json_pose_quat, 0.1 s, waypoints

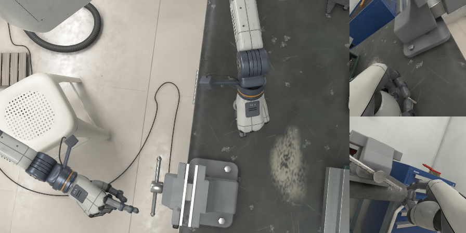R 508 -191 858, 57 44 -70, 76 4 64, 0, tips 32 78 95, 28 110 121, 6 40 64, -10 38 59, -22 37 55. L 534 178 878, 1 -1 -100, -89 46 -1, 0, tips 18 -36 106, 19 -54 107, 6 -44 69, -10 -40 61, -21 -39 56. Camera 488 -2 1831, -7 5 -100, 61 79 0
{"right": {"position": [0.508, -0.191, 0.858], "rotation": [0.089, 0.582, 0.714, 0.379], "gripper": 0.000, "thumb": [0.032, 0.078, 0.095], "index": [0.028, 0.110, 0.121], "middle": [0.006, 0.040, 0.064], "ring": [-0.010, 0.038, 0.059], "little": [-0.022, 0.037, 0.055]}, "left": {"position": [0.534, 0.178, 0.878], "rotation": [0.001, -0.520, 0.854, -0.003], "gripper": 0.000, "thumb": [0.018, -0.036, 0.106], "index": [0.019, -0.054, 0.107], "middle": [0.006, -0.044, 0.069], "ring": [-0.010, -0.040, 0.061], "little": [-0.021, -0.039, 0.056]}}

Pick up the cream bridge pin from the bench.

{"right": {"rotation": [0.088, 0.584, 0.714, 0.376], "thumb": [0.033, 0.078, 0.095], "middle": [0.005, 0.040, 0.064], "little": [-0.021, 0.037, 0.054]}, "left": {"position": [0.534, 0.178, 0.889], "thumb": [0.018, -0.039, 0.104], "index": [0.020, -0.051, 0.106], "middle": [0.006, -0.044, 0.066], "ring": [-0.010, -0.040, 0.059], "little": [-0.021, -0.040, 0.054]}}
